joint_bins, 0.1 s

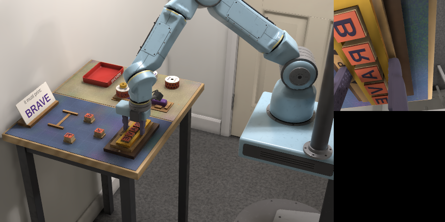R joints -16 47 34 100 -50 52 -34, 474 334 41, 1 1 -100, -100 2 -1, 47. Torso joints 494. Base. Camera -117 1535 991, 32 -77 -55, -92 -39 0

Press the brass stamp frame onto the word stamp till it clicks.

128 129 127 128 128 127 129 134 128 128 128 128
